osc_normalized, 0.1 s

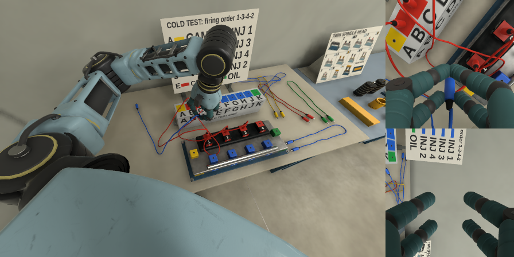R 510 -290 1238, 70 69 -21, 9 21 97, 30, tips 19 -23 131, 19 23 131, -19 23 131, -19 -23 131. L 389 118 1043, 13 13 -98, -22 -96 -15, 0, tips 19 5 130, 19 -6 130, -19 -12 131, -19 12 131. Base. Head 25 58. Camera 116 27 1391, 48 22 -85, 42 -91 0

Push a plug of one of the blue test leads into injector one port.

[0.000, 0.000, 0.000, 0.000, 0.000, 0.000, 0.46, 0.000, 0.000, 0.000, 0.000, 0.000, 0.000, 0.000, 0.000, 0.000, 0.000, 0.000, 0.000, -0.073, -0.107, -0.041, -0.006, 0.108, -0.028, 1.00, 0.000, 0.000, 0.000, 0.000, 0.000, 0.000, 0.000, 0.000, 0.000, 0.000, 0.000, 0.000, 0.000, 0.000, 0.000, 0.000, 0.000]
